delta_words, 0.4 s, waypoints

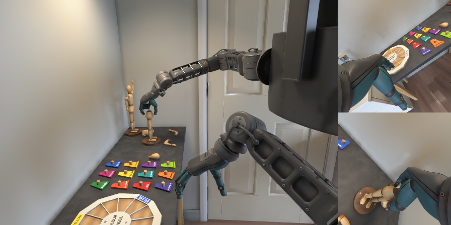R -130 345 1174, 4 95 31, -99 0 13, 33, tips 15 14 124, 15 80 125, 6 43 72, -10 40 65. L 71 388 523, 0 100 3, 99 1 -16, 96, tips 15 12 123, 21 -106 124, 4 -106 125, -13 -107 122. Camera 524, -1 28 96, 100 5 0

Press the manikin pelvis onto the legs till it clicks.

R left 1 up 25 away 2 tipleft 1 open 1t500500500i500500500m500500501r500500501 L right 0 tipaway 0
